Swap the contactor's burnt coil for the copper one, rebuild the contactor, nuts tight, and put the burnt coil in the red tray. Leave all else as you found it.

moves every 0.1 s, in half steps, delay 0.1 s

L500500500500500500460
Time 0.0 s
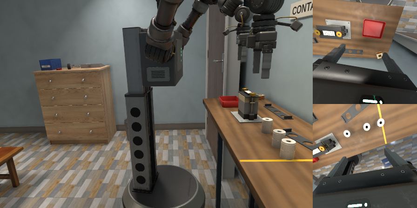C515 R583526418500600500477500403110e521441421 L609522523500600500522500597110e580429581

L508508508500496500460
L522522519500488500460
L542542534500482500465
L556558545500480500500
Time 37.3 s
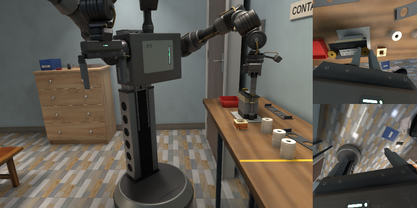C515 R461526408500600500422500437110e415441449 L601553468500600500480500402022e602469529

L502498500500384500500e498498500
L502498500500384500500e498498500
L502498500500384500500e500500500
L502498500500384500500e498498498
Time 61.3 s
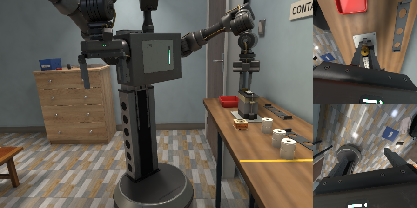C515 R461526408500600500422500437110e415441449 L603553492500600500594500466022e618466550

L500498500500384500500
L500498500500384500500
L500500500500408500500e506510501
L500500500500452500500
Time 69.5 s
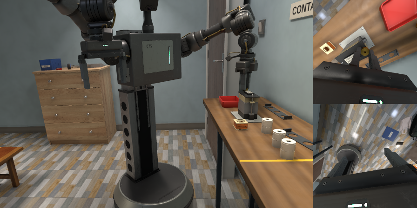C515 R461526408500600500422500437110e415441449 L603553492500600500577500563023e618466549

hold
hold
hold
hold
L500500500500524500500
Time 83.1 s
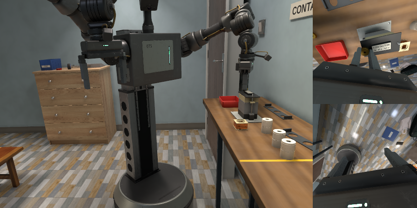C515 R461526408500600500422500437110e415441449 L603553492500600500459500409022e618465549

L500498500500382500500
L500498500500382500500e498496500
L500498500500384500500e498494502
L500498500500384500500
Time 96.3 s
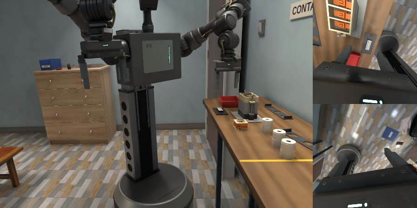C515 R461526408500600500422500437110e415441449 L588550497500600500400500507074e611455548

L571518421
L562534434
L543546454
L521552478
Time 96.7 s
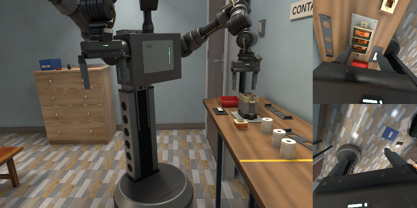C515 R461526408500600500422500437110e415441449 L600553483499600501400499507074e608460541

L505544495
hold
L500506502
hold
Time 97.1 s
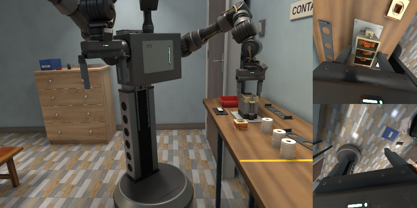C515 R462526408500600500422500437110e415441449 L602561480500600500400500507074e609466537

L500500500500500500460
L500500500500500500460
L500500500500500500460
L500500502500500500460
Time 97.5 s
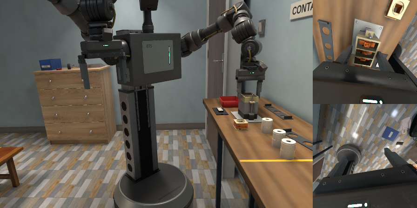C515 R461526408500600500422500437110e415441449 L602561480500600500400500507064e609466537

L500500500500500500490
L500500500500500500490
L500500500500500500490
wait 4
L500476500
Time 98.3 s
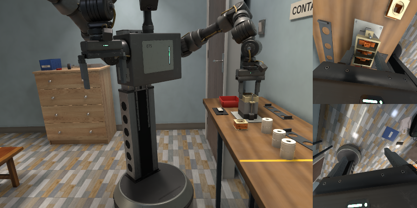C515 R461526408500600500422500437110e415441449 L602561480500600500400500507057e609466537

L500454500
L500440500
L502444509
L521462542
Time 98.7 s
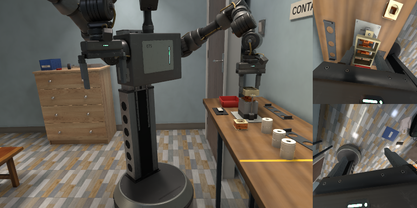C515 R461526408500600500422500437110e415441449 L602552480500600500400500507057e608461539

L542484579e543474575
L556496600e561490595
L558498607e564506600
L554506606e558512599
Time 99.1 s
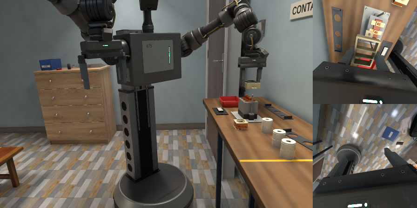C515 R462526408500600500422500437110e415441449 L611549496500600500400500507057e615457552

L553514602
L551532595
L546554586500500500500e548550578
L538580570e546568559
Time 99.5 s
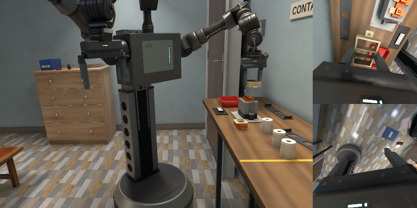C515 R461526408500600500422500437110e415441449 L621553516500600500400500508057e626460571

L530596552e537572537
L517606533e531582515
L508606518e526582504
L503580507
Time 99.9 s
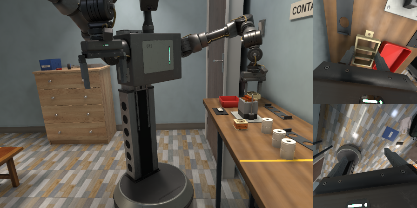C515 R462526408500600500422500437110e415441449 L627573525500600500400500508057e634475580

L502548502
L500520500
hold
hold
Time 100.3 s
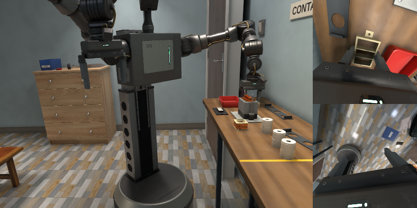C515 R461526408500600500422500437110e415441449 L627582526500600500400500508057e636483579

hold
L500502500500500500517
hold
hold
hold
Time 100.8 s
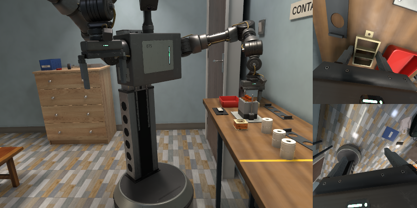C515 R461526408500600500422500437110e415441449 L627582526500600500400500508074e636483579

L500494500
L500474500
L500450500
L497420495
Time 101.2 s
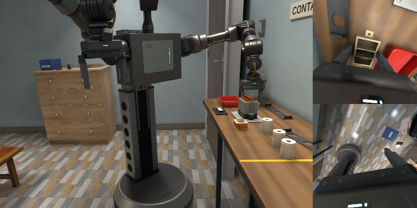C515 R462526408500600500422500437110e415441449 L627580526500600500400500508074e636482579

L492402488
L484396470
L475406454
L465424435e467446444
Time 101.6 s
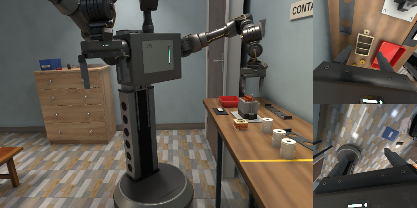C515 R461526408500600500422500437110e415441449 L626562523500600500400500508074e633472580

L457444419e462456424
L452468410
L448484402
L446498402
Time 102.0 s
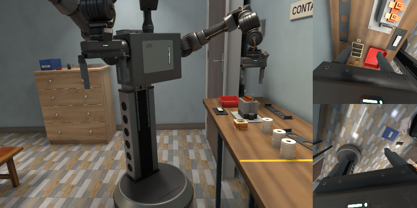C515 R461526408500600500422500437110e415441449 L616550505500600500400500508074e624463561

L446508402
L446520402
L451534407
L468554440
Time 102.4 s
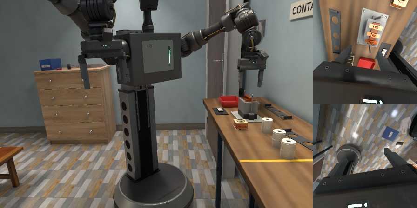C515 R461526408500600500422500437110e415441449 L605552486500600501400500508074e613467542

L487570477
L502570498
L503558503
L502532502
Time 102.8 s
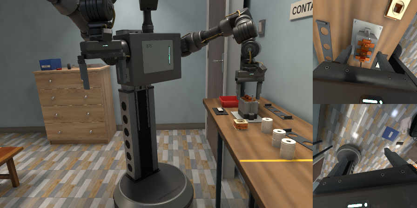C515 R461526408500600500422500437110e415441449 L602564480500600500400500508074e613474537

L500512500
hold
L500500502500500500460
L500498502500500500460
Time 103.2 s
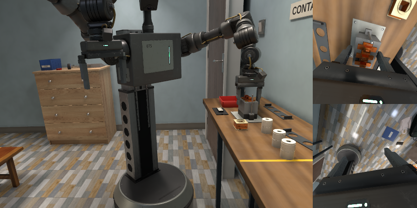C515 R461526408500600500422500437110e415441449 L602568480500600500400500508074e614477537

L500498500500500500460
L500500500500500500460
L500500500500500500460
L500500500500500500490e498496500
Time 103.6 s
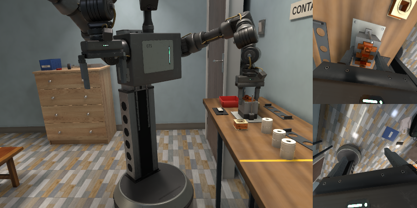C515 R461526408500600500422500437110e415441449 L602568480500600500400500508057e614477537

L500500500500500500490e496492499
L500500500500500500490
hold
hold
